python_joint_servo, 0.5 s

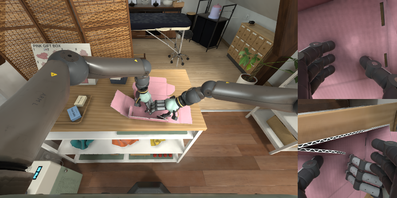R joints 83 47 -106 102 -30 17 58, 520 -47 922, 3 73 -68, 1 68 73, 77, tips 0 -49 145, 23 46 147, 0 46 147, -23 46 147. L joints 95 4 -119 66 -65 16 39, 601 34 880, 0 0 -100, 45 89 0, 39, tips 0 29 145, 23 -28 146, 0 -28 146, -23 -27 146. Torso joints 767. Base. Head 0 49. Camera 129 -1 1491, 66 0 -75, 0 -100 0
right.servo_j([1.444, 0.818, -1.852, 1.783, -0.532, 0.293, 1.017])
right.gripper.move(0.077)
right.move_thumb(0.000, -0.049, 0.145)
right.move_index(0.023, 0.046, 0.147)
right.move_middle(0.000, 0.046, 0.147)
right.move_ring(-0.023, 0.046, 0.147)
left.servo_j([1.652, 0.062, -2.079, 1.160, -1.133, 0.271, 0.672])
left.gripper.move(0.039)
left.move_thumb(0.000, 0.029, 0.145)
left.move_index(0.023, -0.028, 0.146)
left.move_middle(0.000, -0.028, 0.146)
left.move_ring(-0.023, -0.027, 0.146)
torso.move(0.767)
base.move(0.000, 0.000, 0.000)
head.move(0.000, 0.848)

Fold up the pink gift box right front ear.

right.servo_j([1.419, 1.029, -1.805, 1.950, -0.485, 0.071, 1.208])
right.gripper.move(0.076)
right.move_thumb(0.000, -0.047, 0.144)
right.move_index(0.023, 0.047, 0.147)
left.servo_j([1.629, 0.049, -2.094, 1.137, -1.121, 0.262, 0.670])
left.gripper.move(0.045)
left.move_thumb(0.000, 0.030, 0.145)
left.move_index(0.023, -0.031, 0.148)
left.move_middle(0.000, -0.032, 0.148)
left.move_ring(-0.023, -0.031, 0.147)
head.move(0.001, 0.848)
